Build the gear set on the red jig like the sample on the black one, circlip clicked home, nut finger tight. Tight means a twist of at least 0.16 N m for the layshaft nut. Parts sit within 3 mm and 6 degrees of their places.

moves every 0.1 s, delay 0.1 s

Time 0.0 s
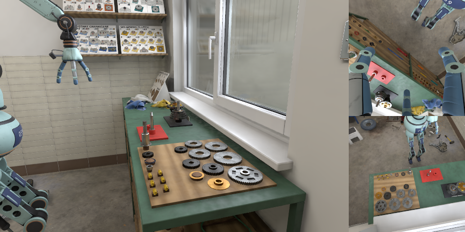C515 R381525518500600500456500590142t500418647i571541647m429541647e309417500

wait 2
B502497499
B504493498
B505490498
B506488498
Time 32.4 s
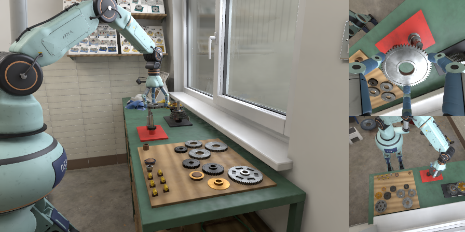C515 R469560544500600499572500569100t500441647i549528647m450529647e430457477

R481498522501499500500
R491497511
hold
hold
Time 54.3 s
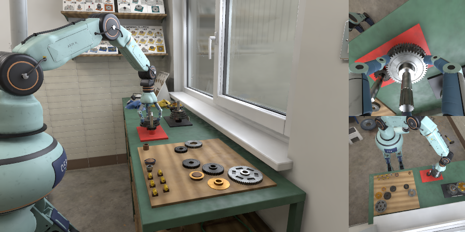C515 R463583549500600500568500574082t500451646i541524646m456524646e431470485

R500497500t500497500i502501500m498501500
R500490500t500495500i504502500m496502500
R500480500t500493500i507504500m494504500
R500467499t500495500m496503500
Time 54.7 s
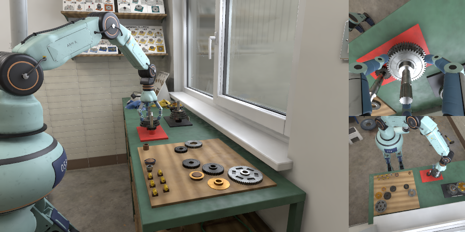C515 R463578550500600500568500574092t500446646i545527646m452526646e430468484

R501457498i504502500m499502500
R507458491i501500500
R516466482500501500500
R528481470500504500500
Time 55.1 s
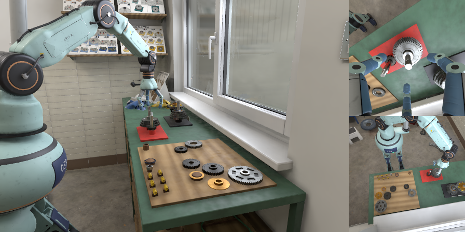C515 R467561546500600500568499573098t500443646i549528646m451529646e429458478

R536493461500507500500
R540500457499509501500
R542500455499510500500
R542500455500510500500
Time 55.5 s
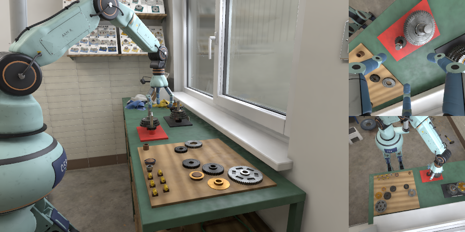C515 R484559528500600500577500564098t500443646i549528646m451529646e437454468

R541500456500509500500
R541500456499509500500
R541501456499510500500
R541505456500510499500
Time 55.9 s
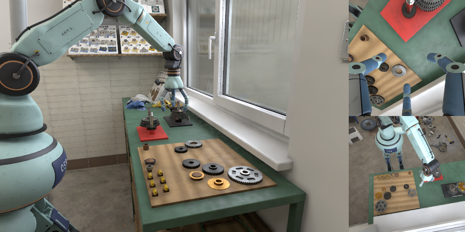C515 R501559511499600500584500554098t500443646i549528646m451529646e443454461

R540511457500510499500
R534525464499510500500
R527540471499510500500
R517549483500508499500
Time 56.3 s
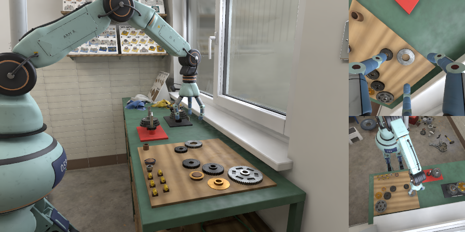C515 R518570493499600500592501538098t500443646i549528646m451529646e455462453

R508550492500507499500
R502542497500505499500
R500529500500503499500
R499514501500503499500
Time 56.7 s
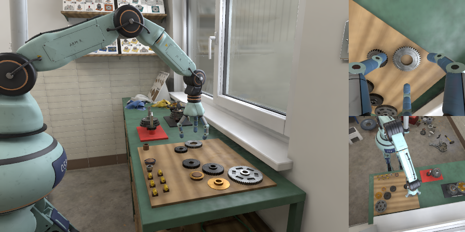C515 R520587491500600500595500532098t500443646i549528646m451529646e460471454

R499505500500505500500
hold
hold
hold
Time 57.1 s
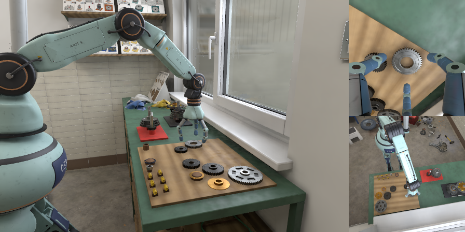C515 R520589491500600500596500527098t500443646i549528646m451529646e461474455

R500509500t500504500i495497500m505497500
R500517500t500512500i485491499m516491499
R500517500t500505500i493496500m507496500
R500512500t500514499i484491498m516491498
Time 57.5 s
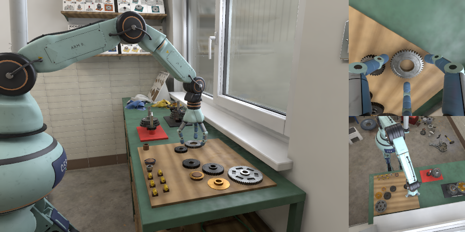C515 R520594491500600500596500527077t500451646i539523646m461523646e462477456

R500507500t500495501i507504501m493504501
Ri508505501m492505501
Rt500493500i510506500m490505500
Rm491505500
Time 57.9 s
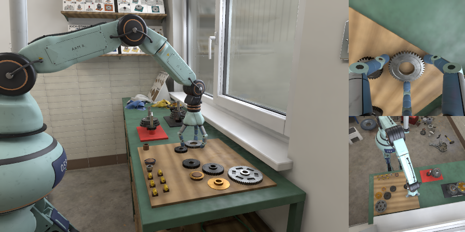C515 R520596491500600500596500527088t500447647i545526647m456525647e462478456

Rt500506500i496497500m504498501
Rt500512500i490494500m510494500
Rt500512500i490494500
Rt500502500i491495500m510494500
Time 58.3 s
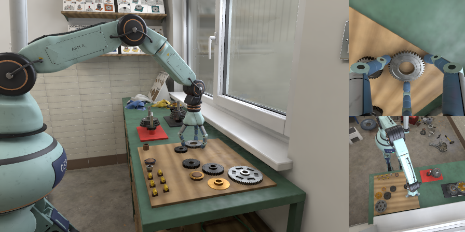C515 R520596490500600500596500527076t500455647i540523647m460523646e462478456

Rt500508498i489494498m509495499
Rt500523494i472484491m526485492
Rt500536487i459476480m541477481
Rt500536486i458474478m542476479
Rt500535487i459474479
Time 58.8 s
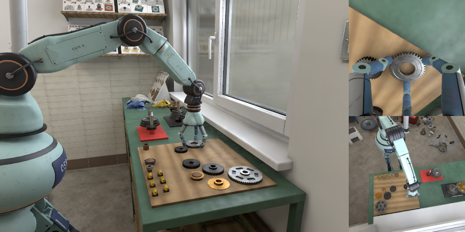C515 R520596491500600500596500527071t500457646i537523646m462522646e462478456

hold
R500501500m541476480
Ri459473479
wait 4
R500500500
R500496500i460472479m541477480
R500488500
R500475500
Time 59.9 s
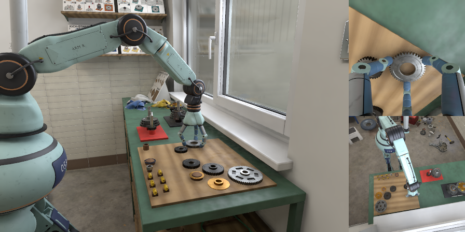C515 R520594491500600500596500527071t500457646i538522646m463523646e462477456

R499464501500499500500
R496452505500496500500
R490445511500494500500
R481448519500492500500t500534488i458474478m539474480
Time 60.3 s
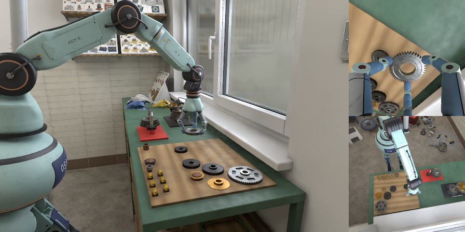C515 R518575493500600500595500532071t500457646i539521646m463524646e456464454

R474456528500491500500
R468468536500490500500
R463481541499490501500
R460490544500491501500
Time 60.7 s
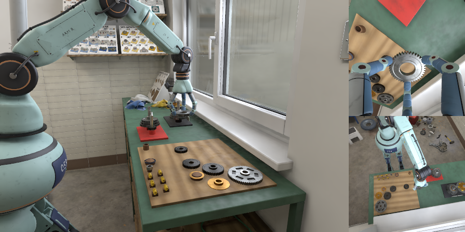C515 R504561507500600500589500545071t500457646i538521646m463523646e446455458

R460496545500491500500
R459499545500490500500
R459500545500490501500
R459499545501491501500
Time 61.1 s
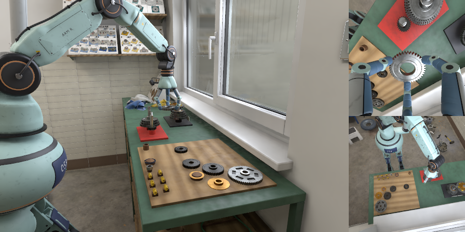C515 R486560526500600499582500558071t500457646i538521646m463523646e438454468

R460499544501491500500
R462499541500492500500
R464499539500493501500i458475479m539473480
R472499531
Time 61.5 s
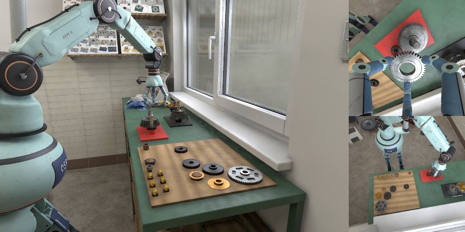C515 R469560544500600499574500567071t500457646i538522646m463523646e430458477

R481500521501498500500
R491499510
hold
hold
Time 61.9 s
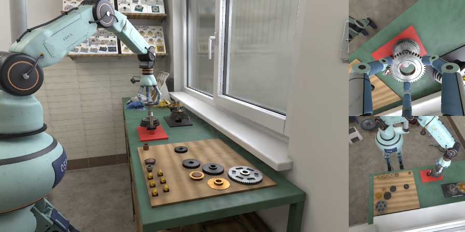C515 R464560550500600500573500568071t500457646i538522646m462522646e428459480

hold
hold
R500508498
R499518498500501500500
R499525498500503500500
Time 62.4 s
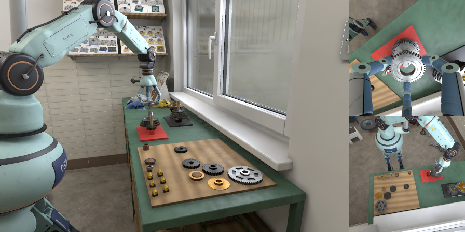C515 R464563549500600500573500568071t500457646i538522646m462522646e428461481

R500526500500503500500
R500524500500502500500
R500519500
R500513500
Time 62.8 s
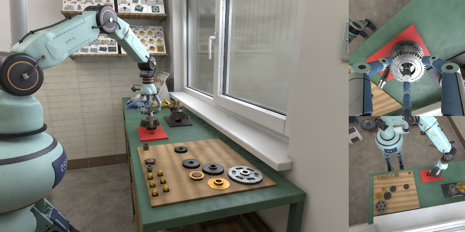C515 R463573549500600500576500566071t500457646i538522646m462522646e429465483

R500508500
R500509499i460473478
R500511500
R500507500
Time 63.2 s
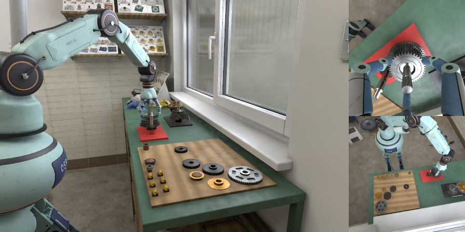C515 R463579549500600500576500565071t500457646i538522646m462522646e430468484

R500501500
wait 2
R500500500t500518496i478486493m522485494
R500499500t500501500i500500501m500500501
Rt500498500i502501500m498501500
R500497500t500497500i503502500m497502500
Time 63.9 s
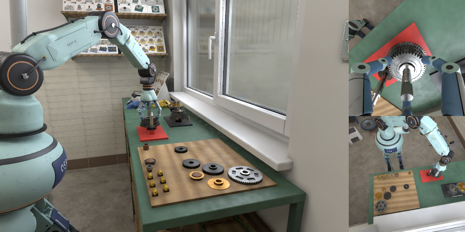C515 R463580549500600500576500565074t500455646i539522647m461523647e430468484

R500489500t500494500i505503500m495503500
R500479499t500494500i505503500m495503500
R501466498t500496500i503502500m497502500
R502457494
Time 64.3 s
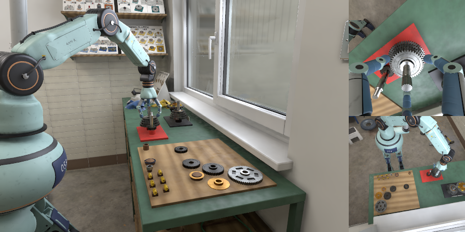C515 R463573549500600500576500565086t500449646i544525647m456526647e429463482

R507463481
R514477465
R520489451499499500500
R523497444499497500500
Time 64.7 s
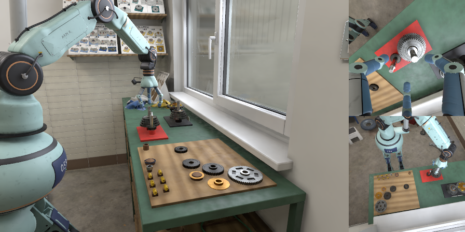C515 R468560538500600501576499566087t500448646i544526647m456526647e430451471

R523500441500496500500
R523500440500497500500
R524500440499497500500
R524500440499496500500
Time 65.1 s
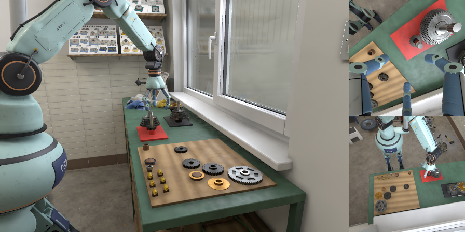C515 R479559512500600501572499569087t500448646i544526647m456526647e434443457

R524500441499496500500
R524500440499496500500
R523500441499497500500
R524500440499497500500
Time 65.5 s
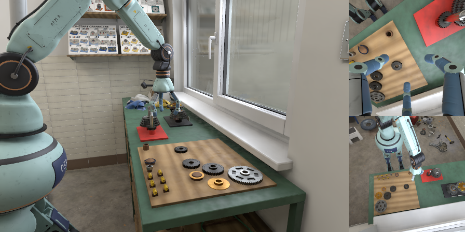C515 R490559486500600501568499574087t500448646i544526647m456526647e438439445

R525500440499496500500
R524500441499496500500
R524501440499496499500
R523503441499497499500
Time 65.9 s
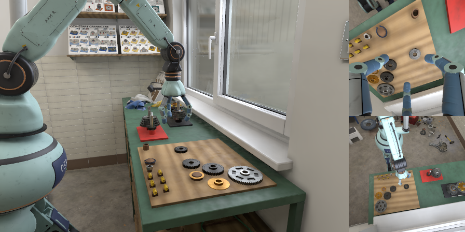C515 R501559460500600501563500577087t500448646i544526647m456526647e442438434

R524507441499497500500
R524513442499496500500
R522523445499496500500
R519533452499497499500
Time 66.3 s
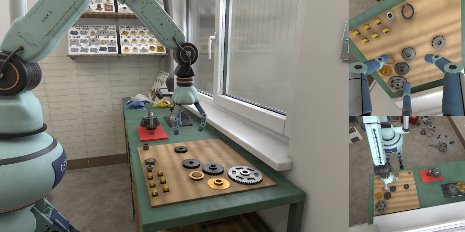C515 R512564435499600501559500581087t500448646i544526647m456526647e450443424

R516543462499497499500
R511548474
R506542487499499499500
R502531496
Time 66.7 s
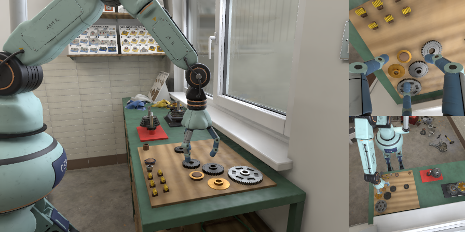C515 R518582419499600500556500583087t500448646i544526647m456526647e461456419

R500516500500497499500
R500505501500495500500
R500500500500496500500
hold
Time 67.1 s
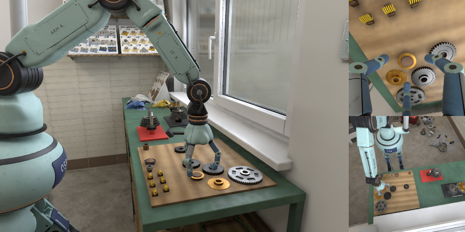C515 R519588419500600500551500586087t500448646i544526647m456526647e463458418

hold
hold
R499502501t500511500i491495500m509494500
R498505501t500510500i488493499m512493499
R498510501t500504500i497498500m503498500
